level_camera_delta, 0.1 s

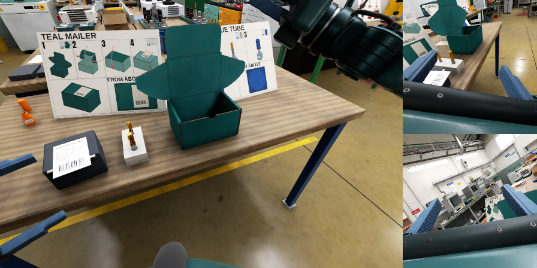R 85 10 389, -78 -36 50, 39 34 85, 110. L -267 264 171, 69 7 72, 64 39 -66, 110. Base. Camera 404, 0 65 76, 100 0 0

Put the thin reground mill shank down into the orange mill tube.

R456490491504476505500 L500500500
